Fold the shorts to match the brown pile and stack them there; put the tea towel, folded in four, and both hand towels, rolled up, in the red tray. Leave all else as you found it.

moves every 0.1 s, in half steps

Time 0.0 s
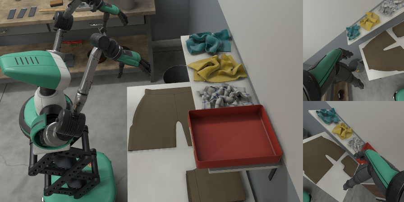C548 R470709475500600500597500523096t515488623i521606624m504606625r487607622l472604602e412721421 L443718572499600499403499477096t515512623i521394624m504394625r487393622l472396602e367725603

Lr500501500
L503512501t500494501i500506501m500506500r500506500l500504502
L508530504501500497500t500489501i500511501m500512500r500512500l500509504
L515552508502500493500t500489501i500512501m500512500r500512500
L521572512501500491500t500488500i500512500m500512500r500512500l500504502
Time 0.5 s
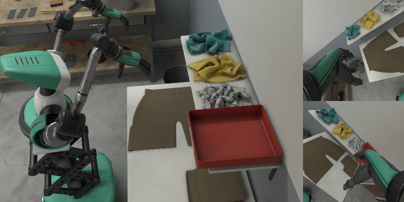C548 R470709475500600500597500524096t515488623i521606624m504606625r487607622l472604602e412721421 L445726573503600500403503477080t515501624i521406626m504405625r488405622l472404606e366728607

L523584513501500491500t500488500i500511500m500512500r500512500l501505503
L525586513501500491500t500488500i500511500m500512500r500512500l501510503e485540537
L525586513501500491500t500487500i500511500m500512500r500512500l500515503e483538531
L525586511501500491500t500489500i500512500m500512500r500512500l500515501e487540530
L525588511503500490500t500490500i500505500m500505500r500505500l500511500e491544529
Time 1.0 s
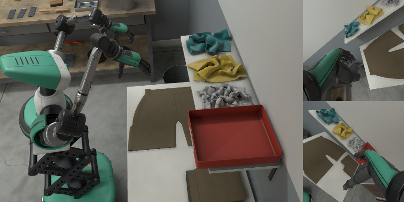C548 R470709475500600500597500523096t515488623i521606624m504606625r487607622l472604602e412721421 L452750576510599502403511477044t515483624i521424626m504424625r488424622l472421609e363739617

L525586513503500490500t500498500i500506500m500505500r500505500l500504500e489540525
L523590513502500493500t500498500i500503500m500503500l500503500e493540522
L523586513501500491500m500501500e492538520
L525588511501500491500t500489498i500506499m500503499e491536518
L525588511501500491500t500498500i500501500m500501500e494534515
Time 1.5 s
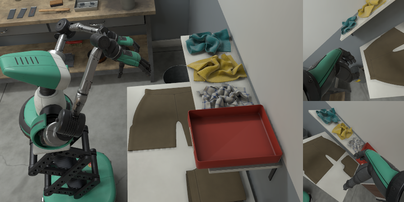C548 R470709475500600500597500524096t515488623i521606624m504606625r487607622l472604602e412721421 L459774580518598504404518477031t515476624i521430625m504428625r488427622l473425609e361750622

L525588513503500490500t500493499i500504499m500503500e496536514
L525586513503500490500t500504501i500497500m500500501e498532511
L520578510501500491500e499528509
L515558508500500494500m500499500
L508534504501500496500
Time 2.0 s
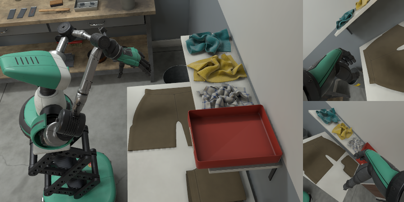C548 R470709475500600500597500524096t515488623i521606624m504606625r487607622l472604602e412721421 L464793582524597506406525477034t515478624i521428625m504428626r488427622l473425609e360757625

L503514501
L500502500
hold
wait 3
R499500504503500501500
R500502513507498502500
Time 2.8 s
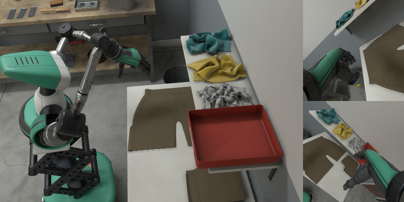C548 R470709476499600501597500524096t515488623i521606624m504606625r487607622l472604602e412721421 L465794583525597506406526478035t515478625i521428625m504428625r488427622l473425609e360758625

R501508527514494504500
R501512542520492508500
R502514554527490512500
R498512564535488516500
R493510572542488519500
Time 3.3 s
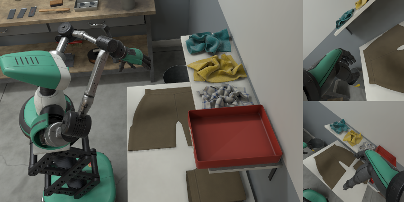C548 R469712490488596524594504533096t515488623i521606624m504606625r487607622l472604602e416724421 L465794583525597506406526478035t515478625i521428625m504428625r488427622l473425609e361758625

R486506578551488527500
R480496583558486535500
R474484580563486544500
R470470574569488553500
R469452559572490564500
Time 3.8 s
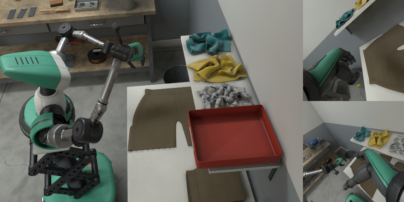C548 R461706513450557566585517549096t515488623i521606624m504606625r487607622l472604602e425734421 L465794583525597506406526478035t515478625i521428625m504428625r488427622l473425609e361758625

R476434540574490576500
R488420515576488588500
R506408485578486598500e534572488
R529404454574482608500e530582488
R558408423574480619500
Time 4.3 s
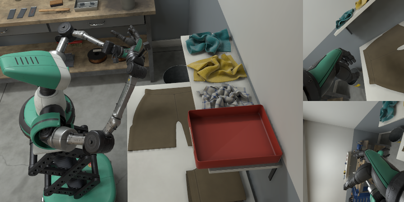C548 R462679510438453562549538578096t515488623i521606624m504606625r487607622l472604602e434751418 L465794583525597506406526478035t515478625i521428625m504428625r488427622l473425609e360758625

R584424404573480621500
R592448403564484614500
R582472419552490598500
R567492435543496585500
R558508447537498578500
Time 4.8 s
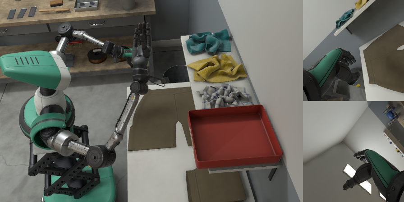C548 R484668489501403523512523597096t515488623i521606624m504606625r487607622l472604602e434765411 L465794582525597506406526478035t515478625i521428625m504428625r488427622l473425609e360758625

R552522449536500576500
R546536449538502574500
R542554450539502571500e482530470
R536568450541502571500e480522471
R528578451543502570500e478518472
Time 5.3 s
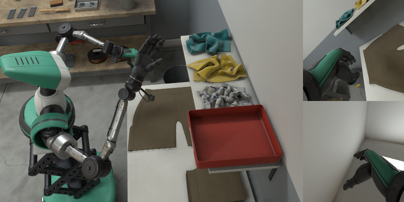C548 R500681474564424492505494600096t515488623i521606624m504606625r487607622l472604602e429772402 L465795583525597506406526478035t515478625i521428625m504428625r488427622l473425609e361758625

R519590456544504567500e476516472
R511602456543508566500e476516474
R500608458544512561500e474510473
R495618461544514561500
R492630469549512564500
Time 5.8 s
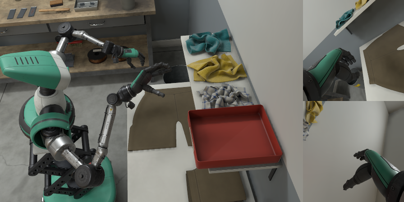C548 R503715461593489465528462588096t515488623i521606624m504606625r487607622l472604602e422776394 L465794583525597506406526478035t515478625i521428625m504428625r488427622l473425609e360758625

R492650484557510567500
R495658504561508568500e497522499
R498654520560506566500e504522505
R497642528559506562500e510526511
R494628532557508557500e510528511
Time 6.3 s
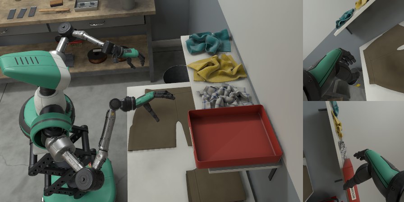C548 R501758464576560474561448560096t515488623i521606624m504606625r487607622l472604602e421782394 L465795583525597506406526478035t515478625i521428625m504428625r488427622l473425609e360758625

R488616534551510552500
R485604530546510548500
R482592527540512543500
R478578522532514538500
R479566520526512533500
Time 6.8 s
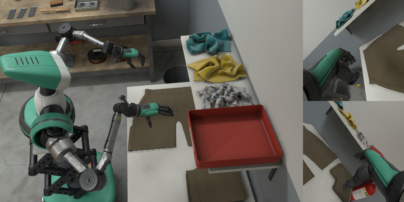C548 R494785472542590496586461534096t515488623i521606624m504606625r487607622l472604602e422790396 L465794583525597506406526478035t515478625i521428625m504428625r488427622l473425609e361758625

R480554517522512528500
R483544512518510523500
R486532509515508518500
R490522508508506512500
R493510504504504507500
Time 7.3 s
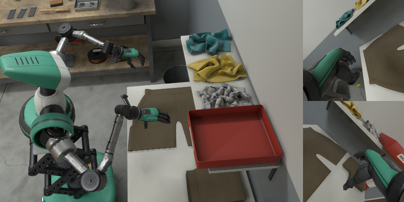C548 R490794475526596506594473522096t515488623i521606624m504606625r487607622l472604602e422793398 L465794583525597506406526478035t515478625i521428625m504428625r488427622l473425609e361758625

hold
R500500500
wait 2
R500500500 L500500500
R500508500 L502508499e505518503
R500522500e506528504 L502522499e511550507
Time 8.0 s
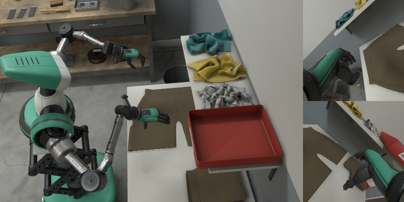C548 R490796475525597506594474522096t515488623i521606624m504606625r487607622l472604602e422794398 L465796582525597506406526478035t515478625i521428625m504428625r488427622l473425609e361760625

R503538501499500503500e511552507 L503538501499500503500e516576509
R504548501e511564509 L503548501e516586509
R503554501e508568506 L503558501e514586510
R500548500e510562505 L500550500e511574507
R500544500e512558504 L500544500e511568507
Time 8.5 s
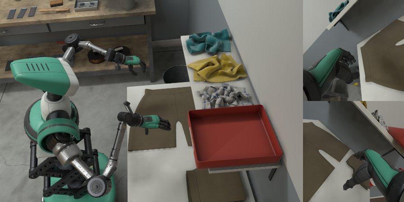C548 R491809476524597506594475522096t515488623i521606624m504606625r487607622l472604602e425810400 L465809583524597506406525478035t515478625i521428625m504428625r488427622l473425609e365781628

R500542500e512556504 L500542500e513566506
R500540500e514554504 L500540500e513562506
R500542500e515558506 L500542500e513564506
R500542500e515558506 L500542500e513566506
R500540500e516556505 L500540500498500501500e513564506
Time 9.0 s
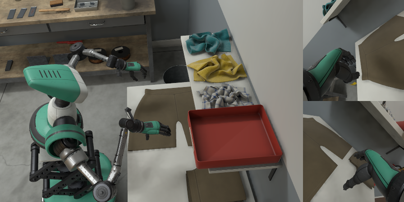C548 R491821476524597506594475522096t515488623i521606624m504606625r487607622l472604602e428826401 L465821583524597506406525478035t515478625i521428625m504428625r488427622l473425609e368798629

R498538501e519556506 L498538501e515564506
R498540501e520560508 L497540499e516568505
R498538501e520560508 L500540500e516570505
R498534501e520558510 L498536501e518568504
R497524499e525554511 L496524499e520564504
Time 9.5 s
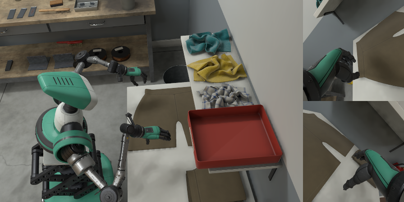C548 R491831476524597506594475522096t515488623i521606624m504606625r487607622l472604602e433841403 L465831583524597505406525478035t515478625i521428625m504428625r488427622l473425609e371817631

R496512499e525542513 L496512499501500497500e522556503
R496500499501500497500e516522509 L497500499e515536501
hold
R497496499500500500500
hold
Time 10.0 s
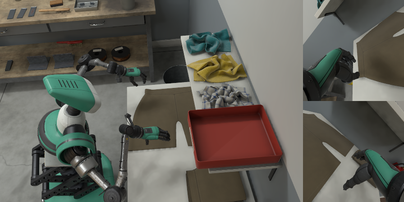C548 R490831475525597506594474522096t515488623i521606624m504606625r487607622l472604602e437847404 L464831582526596506406526478035t515478625i521428625m504428625r488427622l473425609e375824631

hold
Re496494493
R502502499e490470476
Re483448461
Re480442458
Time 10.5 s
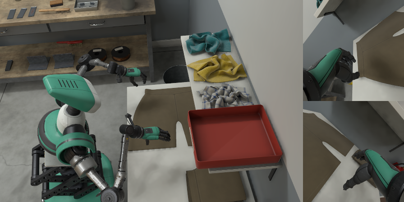C548 R490832475525597506594474522096t515488623i521606624m504606625r487607622l472604602e435841400 L465832583525597506406526478035t515478625i521428625m504428625r488427622l473425609e374824631

Re480442465
Re482446470
Re481450475
Re483458480
hold
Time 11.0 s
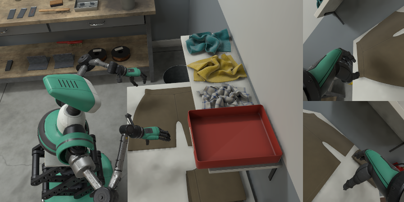C548 R490832476525597506594474522096t515488623i521606624m504606625r487607622l472604602e430827393 L465832583525597506406526478035t515478625i521428625m504428625r488427622l473425609e374824631

hold
hold
hold
hold
hold
B503502500
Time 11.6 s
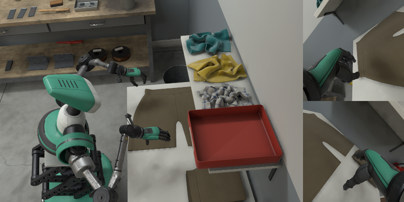C548 R490832476525597506594474522096t515488623i521606624m504606625r487607622l472604602e430826392 L465832583525597506406526478035t515478625i521428625m504428625r488427622l473425609e374824631

B509506500
B516510501
B522514501
B527517501
B531520501
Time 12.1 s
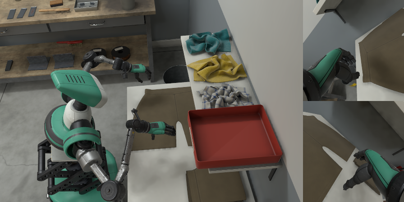C548 R499832485525597506594474522096t515488623i521606624m504606625r487607622l472604602e438826400 L474832592525597506406526478035t515478625i521428625m504428625r488427622l473425609e382824639

B534522501
B536523501
B536522502
B534521501
B531520501
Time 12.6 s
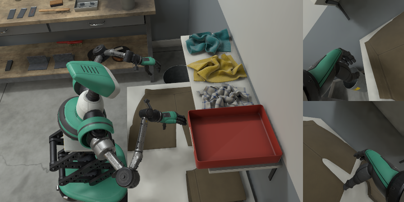C548 R514832500525597506594475523096t515488623i521606624m504606625r487607622l472604602e454826417 L488832607525597506406526477035t515478625i521428625m504428625r488427622l473425609e397824655

B527518501
R497498499 B522514501
B515509501
B508505500
hold
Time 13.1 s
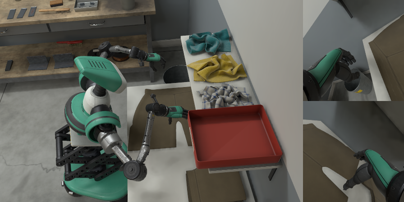C548 R522832509525597506594475523096t515488623i521606624m504606625r487607622l472604602e462826426 L496832616525597506406526477035t515478625i521428625m504428625r488427622l473425609e405824664

hold
hold
hold
hold
hold
hold
